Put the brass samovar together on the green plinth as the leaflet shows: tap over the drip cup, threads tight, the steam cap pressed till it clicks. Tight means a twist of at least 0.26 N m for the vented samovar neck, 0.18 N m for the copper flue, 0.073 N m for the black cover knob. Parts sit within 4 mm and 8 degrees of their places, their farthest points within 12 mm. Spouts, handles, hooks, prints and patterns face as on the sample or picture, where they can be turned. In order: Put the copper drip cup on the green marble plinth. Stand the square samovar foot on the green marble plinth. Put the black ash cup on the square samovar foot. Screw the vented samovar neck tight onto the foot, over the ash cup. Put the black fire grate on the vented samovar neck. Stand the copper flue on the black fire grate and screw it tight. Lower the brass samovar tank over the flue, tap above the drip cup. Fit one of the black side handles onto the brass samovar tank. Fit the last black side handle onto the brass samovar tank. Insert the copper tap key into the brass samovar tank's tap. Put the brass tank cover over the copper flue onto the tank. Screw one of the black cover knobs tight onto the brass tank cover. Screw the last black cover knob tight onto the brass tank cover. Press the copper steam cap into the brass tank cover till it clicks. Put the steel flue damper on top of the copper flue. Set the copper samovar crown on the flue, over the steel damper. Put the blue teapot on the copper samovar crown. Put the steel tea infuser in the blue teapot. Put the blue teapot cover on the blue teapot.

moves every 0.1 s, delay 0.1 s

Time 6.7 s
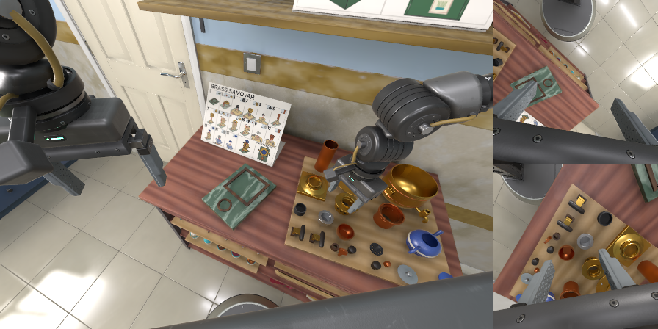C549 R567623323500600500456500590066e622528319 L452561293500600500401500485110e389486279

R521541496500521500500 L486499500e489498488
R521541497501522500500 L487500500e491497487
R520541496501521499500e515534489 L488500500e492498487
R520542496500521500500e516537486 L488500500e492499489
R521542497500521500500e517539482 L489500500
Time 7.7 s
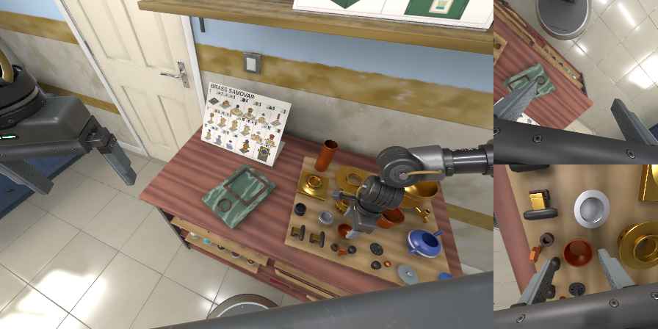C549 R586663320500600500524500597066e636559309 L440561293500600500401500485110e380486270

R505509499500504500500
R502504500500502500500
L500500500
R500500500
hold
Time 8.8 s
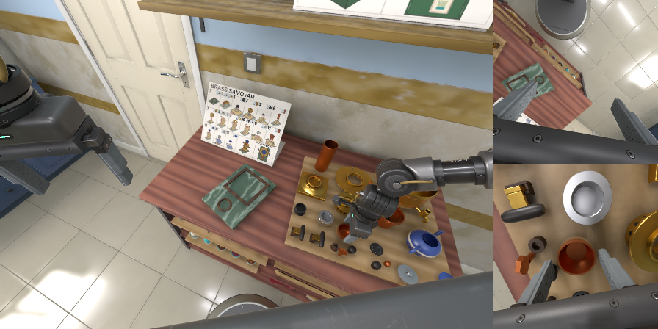C549 R588672320500600500532500595066e636564308 L439561293500600500401500485110e379487270

R500511499
R500506499
hold
hold
R500500501500500500486
hold
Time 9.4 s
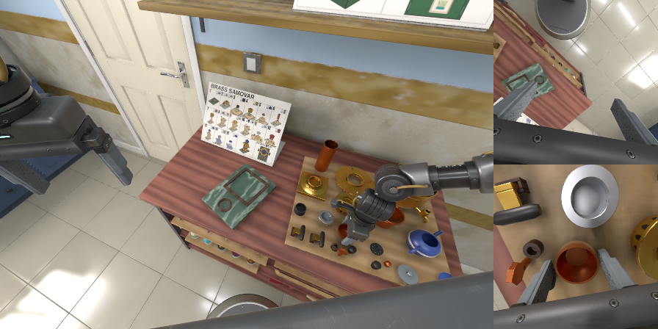C549 R588676320499600500532500595066e635567308 L439561293500600500401500485110e379487270

hold
hold
hold
hold
R500486499
R499472499
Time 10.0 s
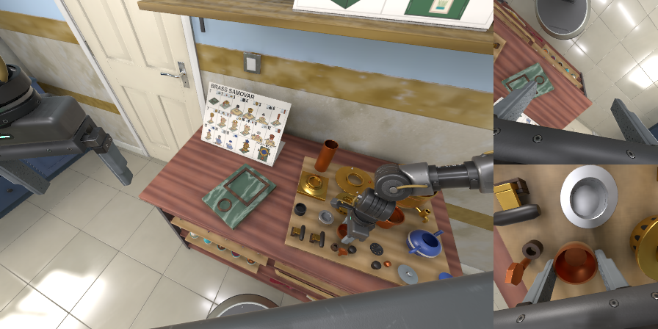C549 R588676320499600500532500595056e635567308 L439561293500600500401500485110e379487270

R492459499500501500500e502476502
R482457500
R466462505500501499500
R454472511500501499500
R445482517
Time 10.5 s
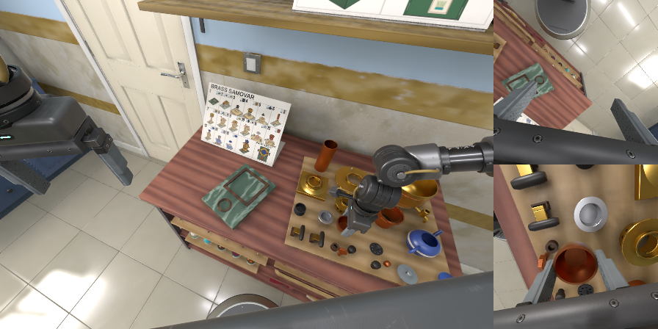C549 R580658321500600501533499594056e634558311 L439561293500600500401500485110e379487270

R442489520499501500500 L499500501
R441494520e444497541
R442496519500501500500e442498536
R442497519501501501500e442498530
R442499519
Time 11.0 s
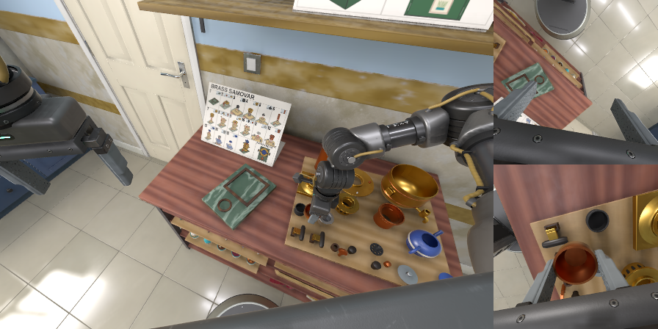C549 R552654329500600500534500594056e608556331 L439561293500600500401500485110e379487270

R442501520500501501500
R442503519500501500500
R442504519
R443505518501501500500
R443507518
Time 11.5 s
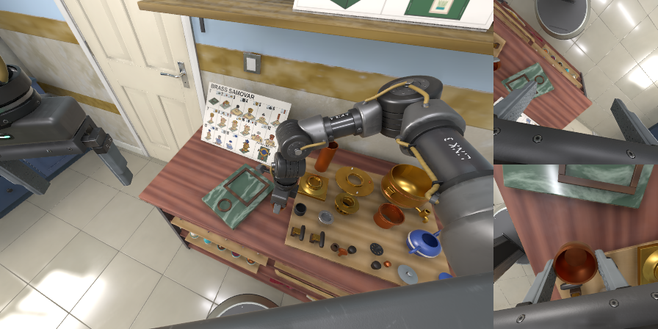C549 R525655338500600500536500593056e581558340 L439561293500600500401500485110e379487270

R442508517
R443510516500501500500e443508499
R443512515e440507496
R444515514501501500500e442511491
R445518511501501501500e441516488
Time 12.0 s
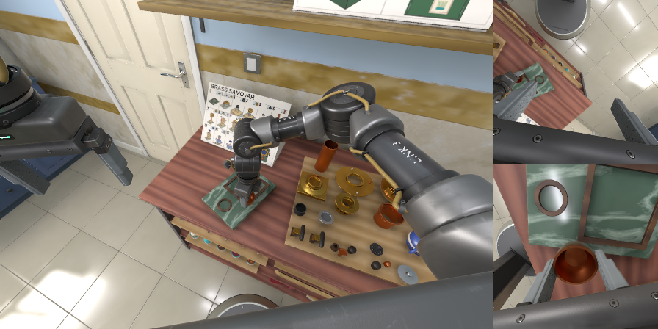C549 R497660345500600500537500593056e553562341 L439561293500600500401500485110e379486270

R450519507501501501500
R460520504
R473516502
R484510501
R494505500
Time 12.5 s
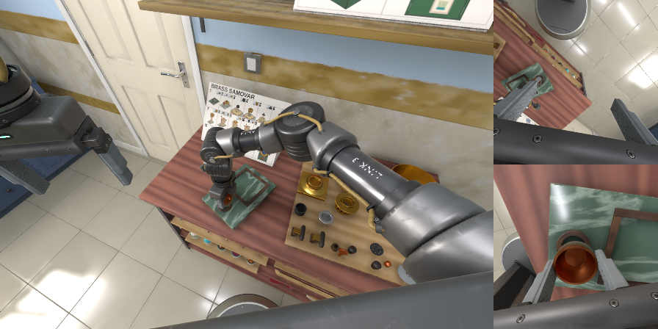C549 R478669348500600500538500592056e530569334 L439561293500600500401500485110e380487270

hold
hold
hold
hold
R500501500
R501503500
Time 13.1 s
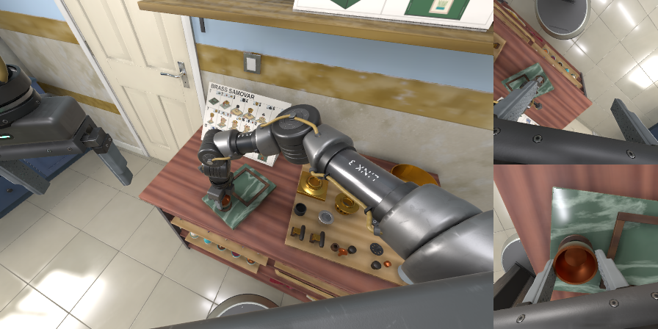C549 R476669348500600501538500592056e528570333 L439561293500600500401500485110e379487270

R501505499
R501506500
R500506500500501500500
R500505500
R500505499
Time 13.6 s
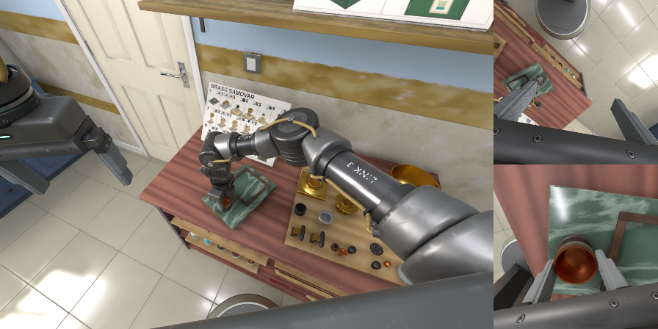C549 R477672348500600501539500592056e527572332 L439561293500600500401500485110e379487270

R500505500
R500505500
R500505499
R501504498
R500500500
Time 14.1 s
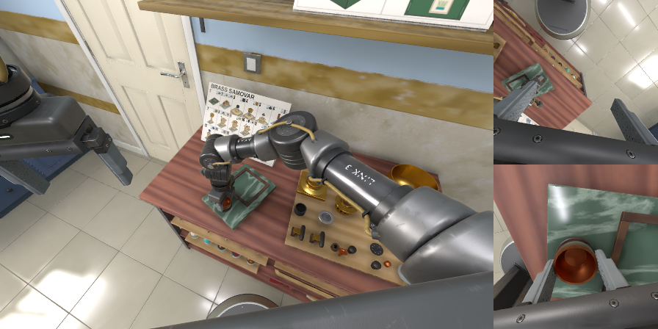C549 R477674348500600501539499592056e527574332 L439561293500600500401500485110e379487270

hold
hold
hold
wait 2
R500500499500500500513
hold
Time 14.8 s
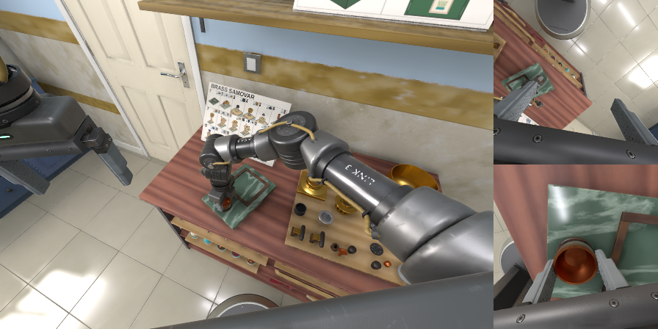C549 R477674348500600501539500592056e527574332 L439561293500600500401500485110e379487270

hold
R500499500
hold
R500494500
R500486500
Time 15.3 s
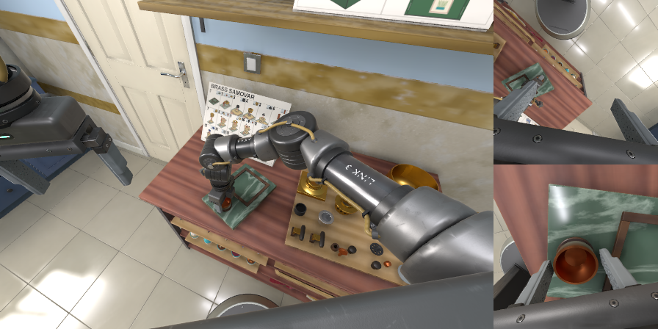C549 R477674348500600501539500592069e527573332 L439561293500600500401500485110e379487270

R506479502
R517478505500499500504
R532479509
R544479512
R553480514
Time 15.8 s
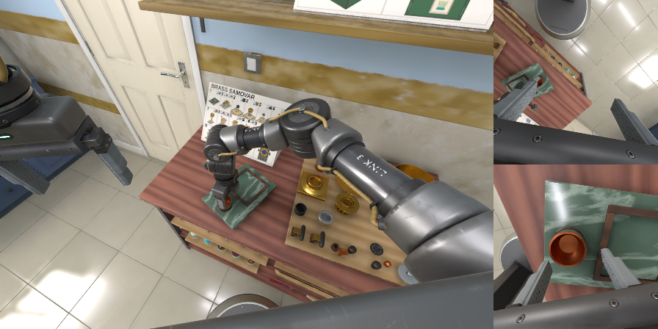C549 R482666350500600501538499592073e535567336 L439561293500600500401500485110e380487270

R558482515
R559485515
R558488515499499499500
R559492515
R559495514
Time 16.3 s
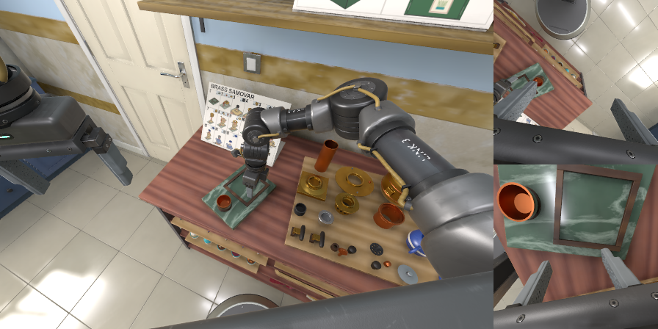C549 R508657357500600501538499593073e560559342 L439561293500600500401500485110e379487270

R561498514
R560499515
R560503515500499500500
R559505514
R559509514e536500491
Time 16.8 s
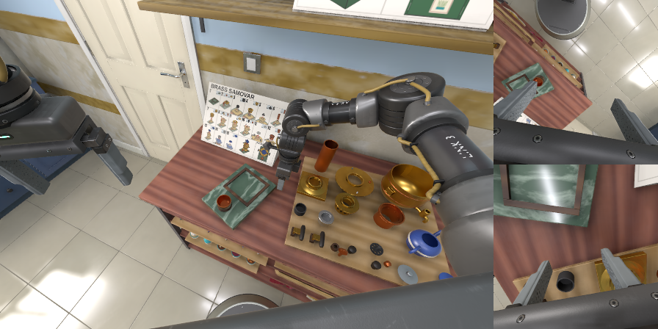C549 R537656365500600500537500593073e583556340 L439561293500600500401500485110e379487270

R557512514e532501490
R556515514
R551517512499499500500
R540517510
R528515507
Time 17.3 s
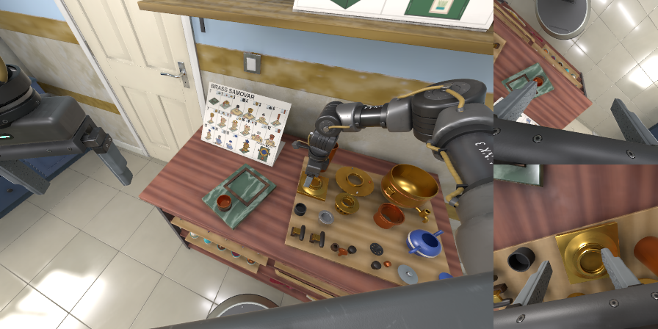C549 R564662371500600500536500593073e599558335 L439561293500600500401500485110e379487270

R515509505
hold
hold
hold
hold
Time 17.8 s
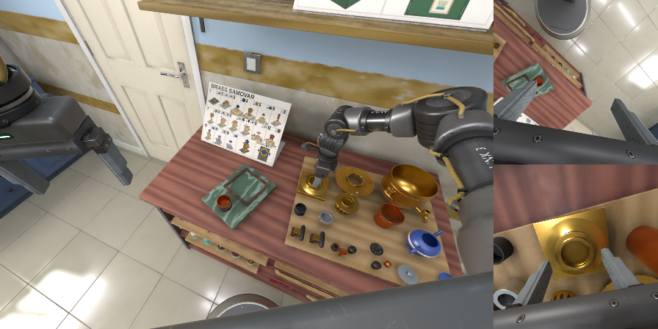C549 R571666374500600499536501593073e601560334 L439561293500600500401500485110e379487270

R500507500501501500500
R500514499
R500517499
R500513500
R500508500
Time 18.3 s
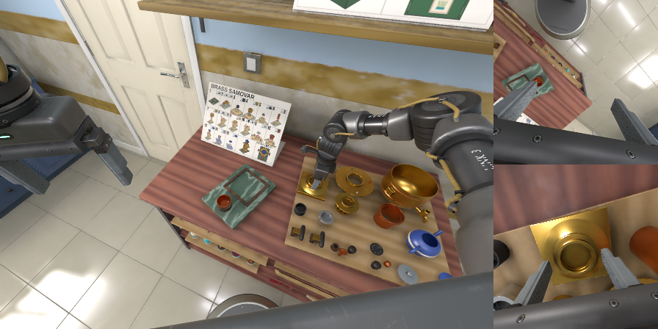C549 R571670373500600500536500593073e600563334 L439561293500600500401500485110e379487270

hold
hold
R500499500500500500472
hold
hold
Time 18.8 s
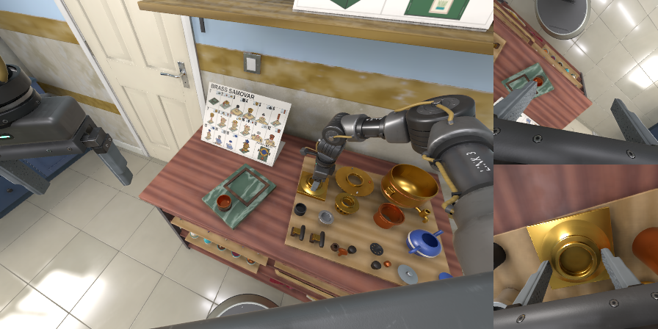C549 R571672373500600500536500593069e600565334 L439561293500600500401500485110e379487270

hold
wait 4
R497493500500501500500
R491485500500502500500
R476476501501505500500
R460472501501507500500
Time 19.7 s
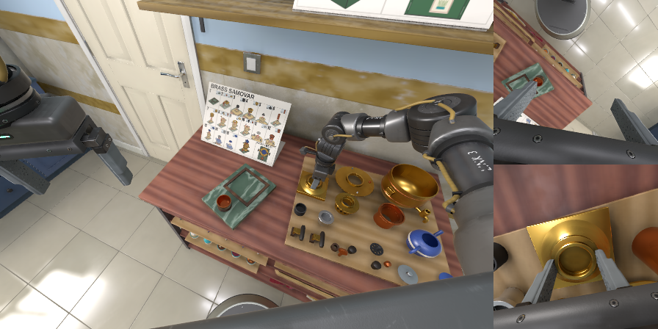C549 R570671373500600500537500593057e599563334 L439561293500600500401500485110e379487269

R446471501500508500500
R440474501500509500500
R436479500500509500500
R437486500500508500500
R436491500500508500500
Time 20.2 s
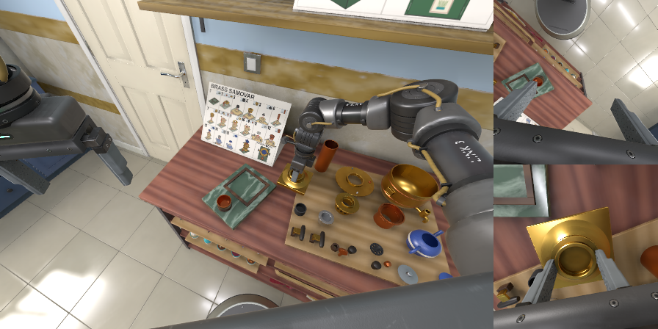C549 R547659373500600501550499587057e587559339 L439561293500600500401500485110e380487270

R436495499500508500500
R435501498500508501500
R437506497500508500500
R441511497501508500500
R446514497501507500500
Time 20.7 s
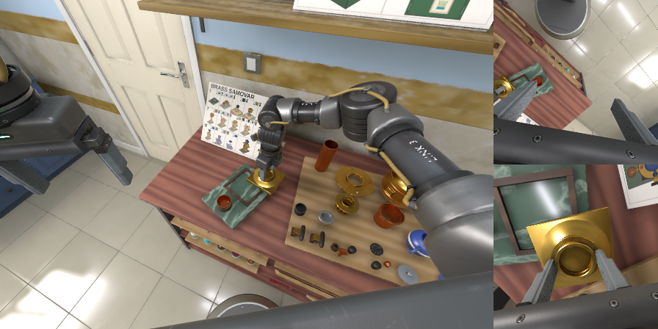C549 R516659373500600500561500579057e561562341 L439561293500600500401500485110e379487269

R460514497501506500500
R473512497500504500500
R487506498
hold
hold
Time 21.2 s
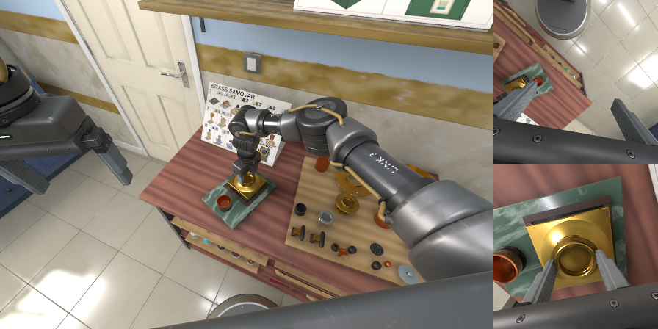C549 R498665371501600500568500574057e541569337 L439561293500600500401500485110e380487269

hold
hold
hold
R500498500
R500500500500501500500
R499503500
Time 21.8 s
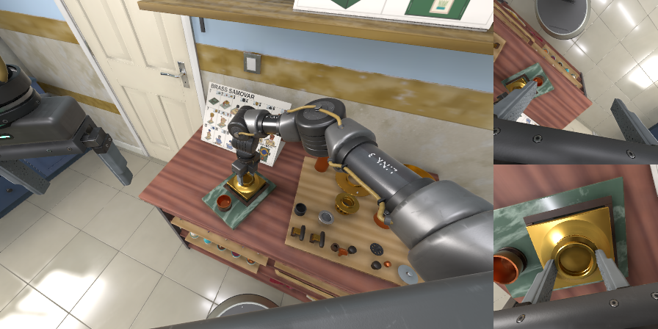C549 R498665371501600500567499574057e541569337 L439561293500600500401500485110e379487269

R499504499500501500500
R499504499
R500503499
R500504499
R501504500
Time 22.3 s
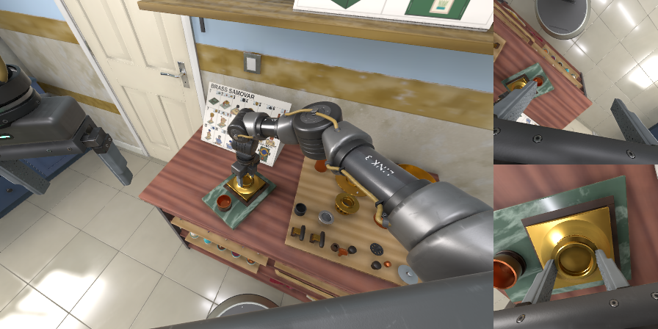C549 R498668371501600500568500573057e539571336 L439561293500600500401500485110e379487269

R501504500
R501506499
R500498501501500499500
hold
hold
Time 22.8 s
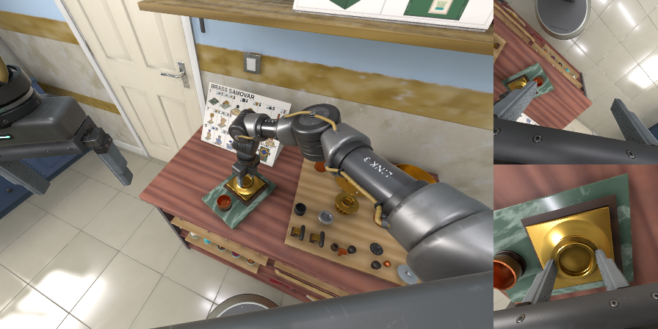C549 R498669372499600499568502573057e539572337 L439561293500600500401500485110e379487270

hold
hold
hold
R500492498
R501487497
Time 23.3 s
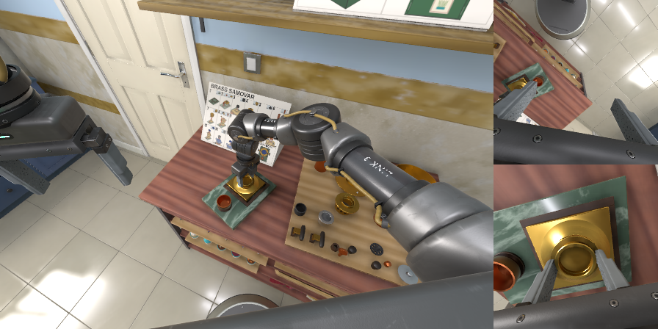C549 R498669372500600500568500573057e539571336 L439561293500600500401500485110e379487269

R500487498
hold
hold
hold
R500498500
R501500500
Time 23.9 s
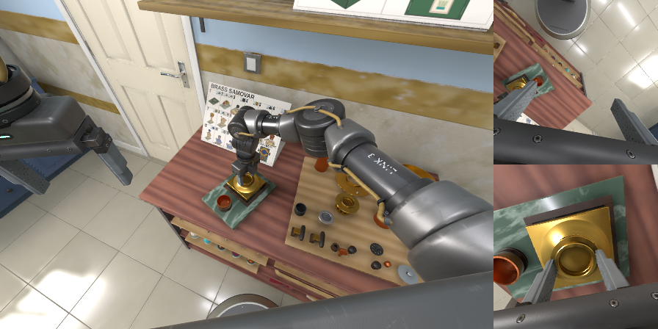C549 R498666371500600500568500573057e541569337 L439561293500600500401500485110e379487269

R501502501500499500500
R501503501
R500503500
R500503500501499500500
R500503500
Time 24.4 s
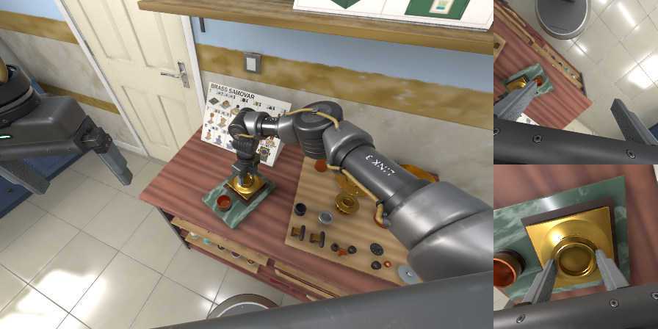C549 R498668371500600500568500574057e540571337 L439561293500600500401500485110e379487269

R501503499
R501503499
R500503499
R500504499
hold
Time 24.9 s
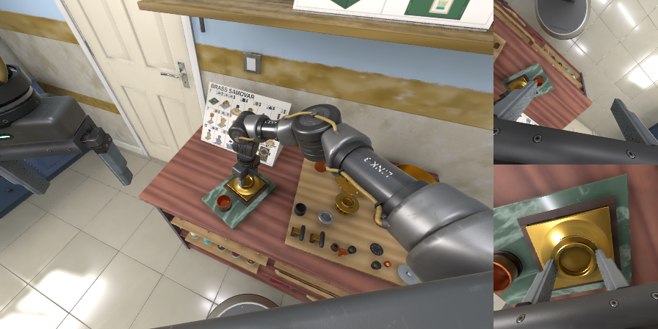C549 R498670371500600500567499574057e539572336 L439561293500600500401500485110e379487269

hold
R500498500
hold
hold
hold
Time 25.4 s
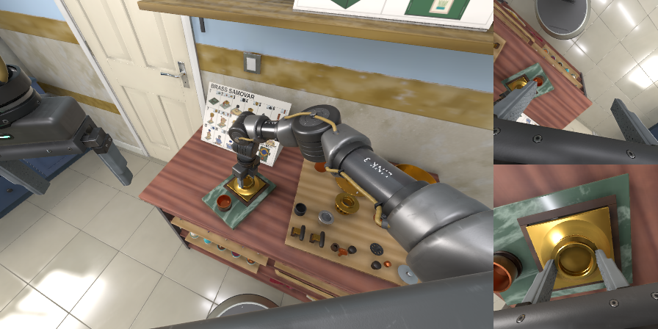C549 R498670371500600500567500574057e539572336 L439561293500600500401500485110e379487269

hold
hold
R500500500500500500512
R500499500
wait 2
R502494499
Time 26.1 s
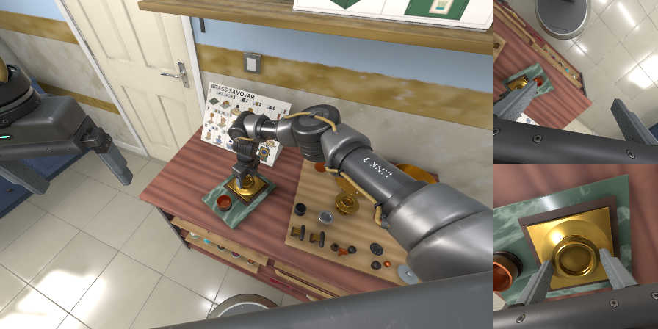C549 R498670372500600500567500574069e539572336 L439561293500600500401500485110e379487270

R506484499
R517476494500499500490
R534474487
R547478479500498500500
R554486475
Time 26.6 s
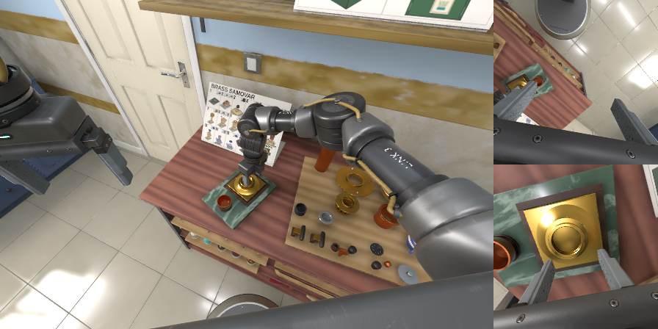C549 R507662369500600501566499575059e551567340 L439561293500600500401500485110e380487270

R556495471499498500500
R555501470
R555507468499498500500
R553511468
R551515468499498500500
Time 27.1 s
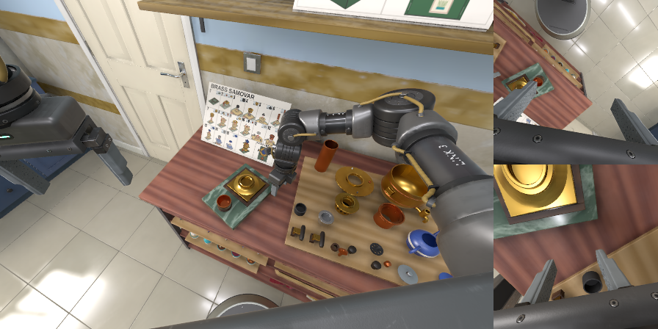C549 R533661355500600501564499577059e582564340 L439561293500600500401500485110e379487270

R546517470
R537517476
R526515483
R515510490500499500500
hold
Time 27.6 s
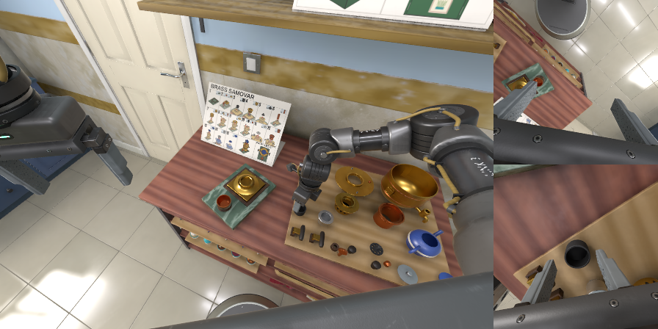C549 R550668344500600500563500578059e601568333 L439561293500600500401500485110e379487270

hold
hold
R500508500
R500517501
R501520500e493510501
R501517500
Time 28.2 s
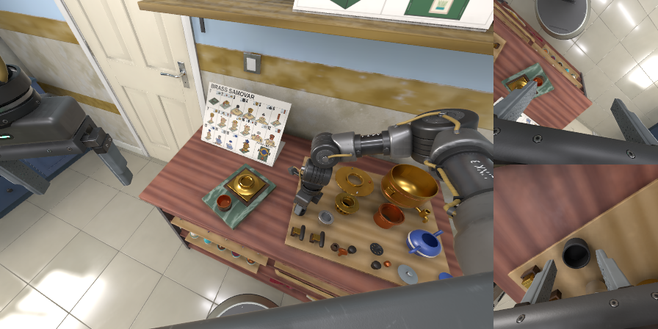C549 R552672343500600500562500578059e603571332 L439561293500600500401500485110e379487270

R500509500
R500504500500500500500
hold
R500500500500500500478
hold
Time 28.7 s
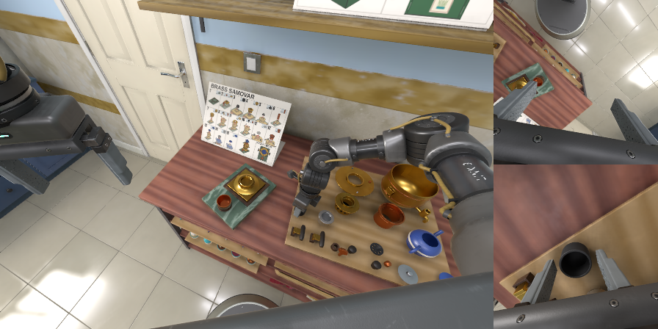C549 R552676344500600500562500578059e601573332 L439561293500600500401500485110e379487270

hold
hold
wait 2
R498493501
R495486503
R486478511500499500500
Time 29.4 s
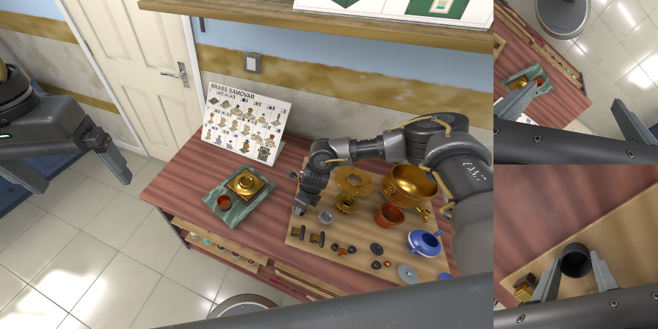C549 R552676344500600500562500578043e601572332 L439561293500600500401500485110e379486270

R476476519500498500500
R466474526500498499500
R461475528499498499500
R457476529500497500500
R456479529500497500500
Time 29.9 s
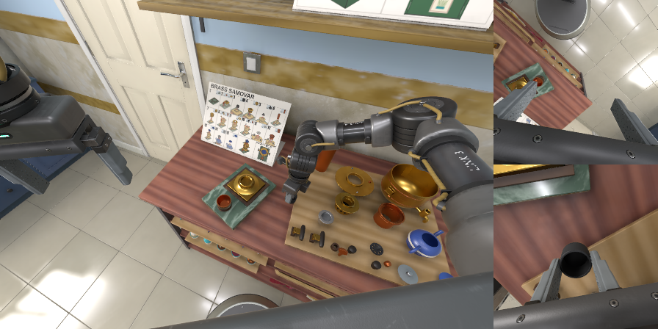C549 R540664352501600500561500580043e590566337 L439561293500600500401500485110e379486270

R454482528501497500500
R452486527
R449491525500498500500
R448497522500497500500
R450504518
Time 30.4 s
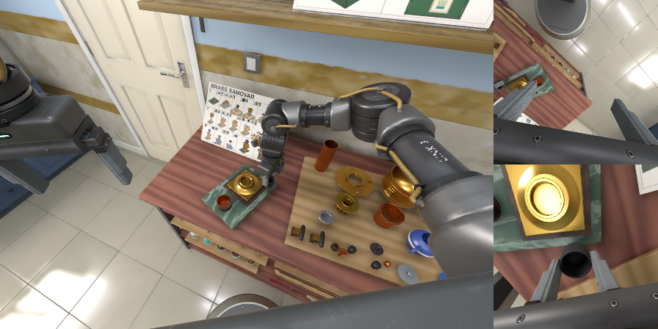C549 R518657365501600500557500582043e566562342 L439561293500600500401500485110e379486270

R455509513501497500500
R467512508
R478510505
R490506503
hold
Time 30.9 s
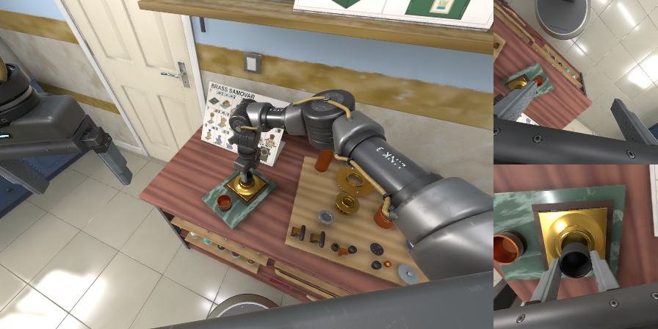C549 R499660371501600500554500584043e543565339 L439561293500600500401500485110e380486270

hold
R500500500
hold
R500500500500499500500
hold
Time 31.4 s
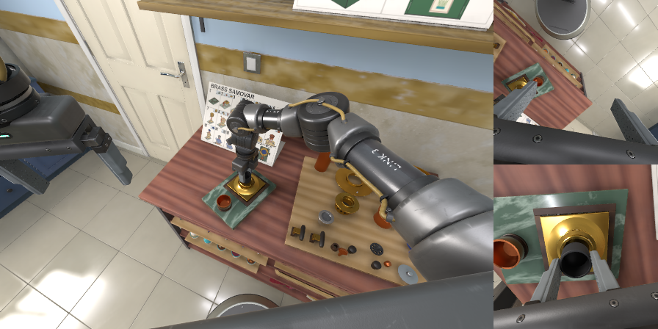C549 R498661371501600500554500584043e541566338 L439561293500600500401500485110e379486269

hold
hold
R500501500
R501503500
R501505501
R501505501
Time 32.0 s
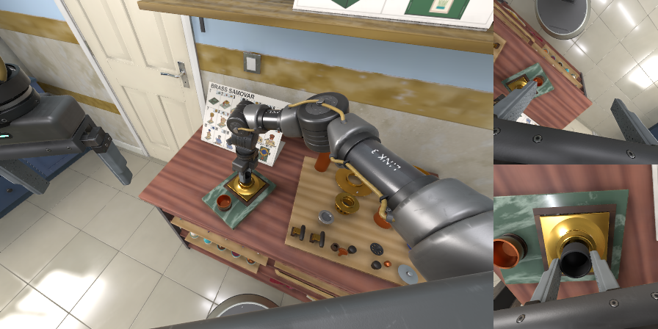C549 R498662371501600500553500585043e541566338 L439561293500600500401500485110e379487270

R500505500
R500505499
R500505500
R500505500
R500505500
